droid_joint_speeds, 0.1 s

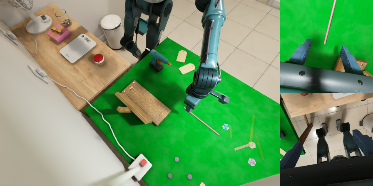R joints 99 13 -81 105 -79 99 -86, 352 19 355, 0 0 -100, 0 -100 0, 110. L joints 45 69 -52 42 80 -73 60, 385 696 99, 0 7 -100, 100 0 0, 65. Torso joints 441. Camera 665 723 704, -23 -36 -90, -70 70 -10

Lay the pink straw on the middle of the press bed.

[0.00, 0.00, 0.00, -0.01, 0.00, 0.00, -0.01, 0.00, -0.10, -0.08, -0.07, 0.05, -0.17, 0.20, 0.20, 0.52, 0.000]
